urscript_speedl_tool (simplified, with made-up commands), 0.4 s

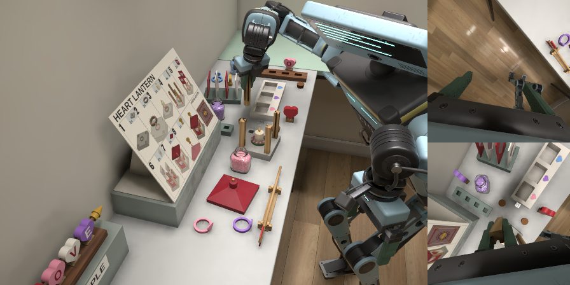R 96 681 1200, -11 96 25, 88 -2 47, 18. L 282 621 494, 0 100 0, -22 0 97, 110. Base. Camera 889, -2 61 79, 100 3 0

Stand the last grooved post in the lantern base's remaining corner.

right: speedl(in_tool([-0.063, 0.001, 0.014, 0.29, 0.00, -1.04]), a=5)
right: rq_move(255)
left: speedl(in_tool([0.000, 0.000, 0.000, 0.00, 0.00, 0.00]), a=5)
left: rq_move(0)
set_base([0.000, 0.000, 0.000])
